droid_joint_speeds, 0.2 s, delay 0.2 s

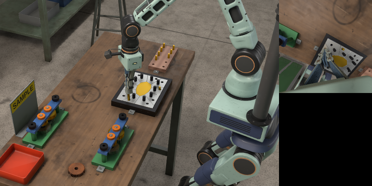R joints -3 24 28 113 -15 47 -13, 421 196 84, 0 0 -100, 79 -61 0, 0. Torso joints 346. Base. Camera -248 1374 1126, 37 -70 -62, -87 -49 3

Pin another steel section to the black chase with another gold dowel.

[-0.05, 0.09, -0.04, 0.03, -0.06, -0.11, 0.06, 1.00, -0.001, 0.000, 0.000, 0.00]
